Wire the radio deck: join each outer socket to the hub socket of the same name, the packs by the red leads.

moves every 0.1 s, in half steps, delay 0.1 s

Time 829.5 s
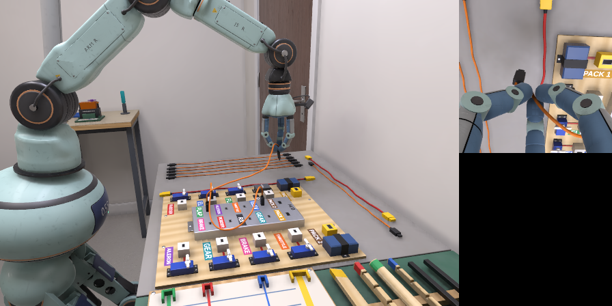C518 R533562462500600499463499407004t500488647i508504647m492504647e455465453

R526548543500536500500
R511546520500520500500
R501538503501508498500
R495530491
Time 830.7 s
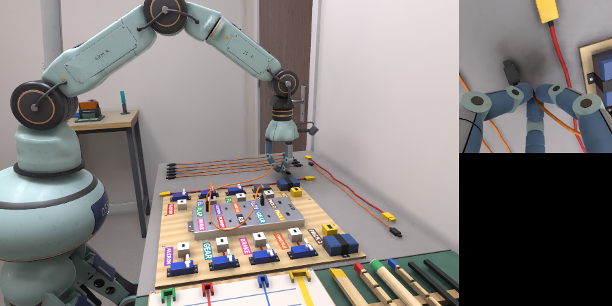C518 R535582466500600500438500421004t500488646i508504647m492504647e462474456

R498510495
R498504499
hold
hold
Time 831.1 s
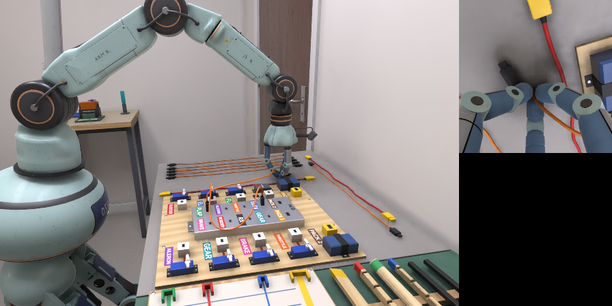C518 R534584465500600500438500421004t500488647i508504647m492504647e462475455

hold
Rt500495500i510506499m493505499
Ri509506499
Ri509506499
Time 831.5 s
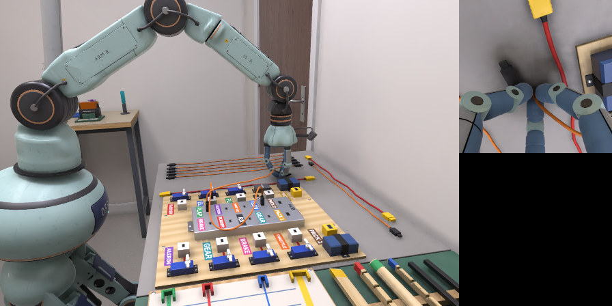C518 R534584465500600500438500421006t500487647i509505647m492505647e462475455

Ri512507500
Ri513507501
Ri514508501m499500501
Ri510506501
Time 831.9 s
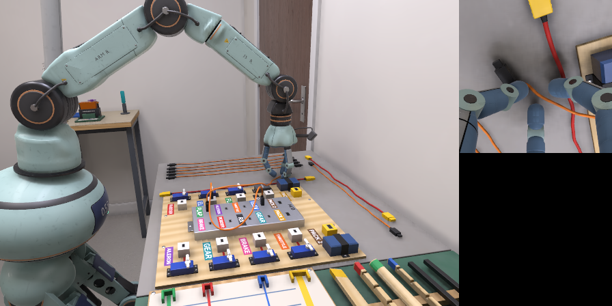C518 R534584465500600500438500421024t500483646i522513646m486509646e462475455

hold
hold
hold
R500474500500494500500
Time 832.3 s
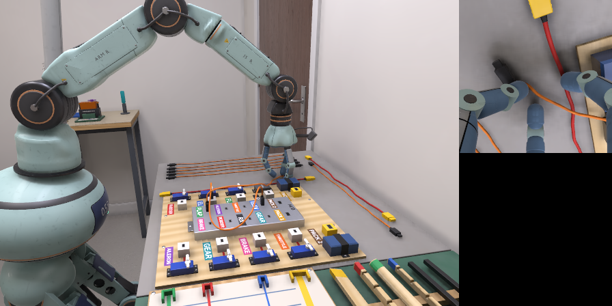C518 R534584465500600500438500421031t500483646i532519647m485509647e462475455

R500454500500486500500
R502464501500464500500
R502486501500442500500
R504496501500432500500
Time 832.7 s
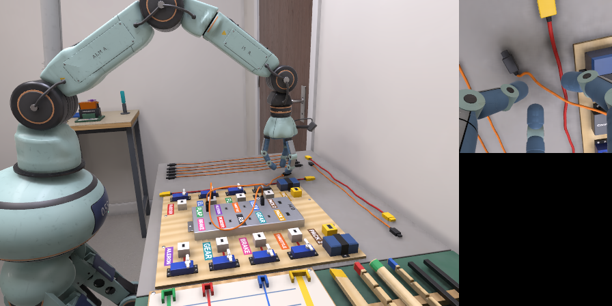C518 R534578465500600500450500414032t500483647i532519647m485509647e460472455

R504498501501430498500
R504498501501428498500
R502496501501428498500
R502498501500430500500
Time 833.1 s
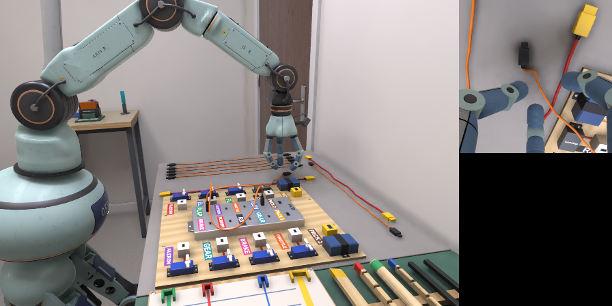C518 R535577466501600501500501400032t500483647i532519647m485509647e460472455

R504498501500430500500
R504498501501430498500
R502498501501430498500
R502498501499428497500
